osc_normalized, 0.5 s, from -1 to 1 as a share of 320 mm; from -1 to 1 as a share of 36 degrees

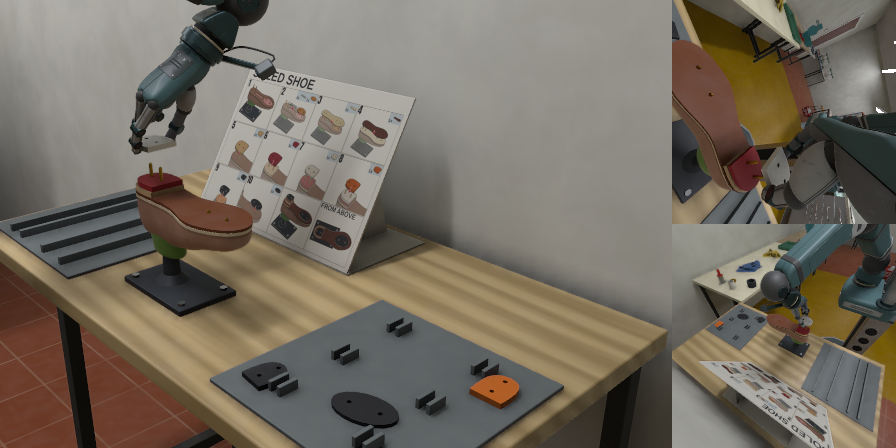R 223 452 1002, -43 -7 -90, 16 -99 0, 28, tips 15 17 124, 15 76 125, 6 45 63. Base. Camera 1180 -97 1306, -67 64 -37, 69 73 0

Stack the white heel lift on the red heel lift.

[0.008, 0.000, -0.044, -0.020, -0.001, -0.014, 0.73, 0.000, 0.000, 0.000, 0.000, 0.000, 0.000, 0.000, 0.000, 0.000, 0.002, 0.000, 0.000]
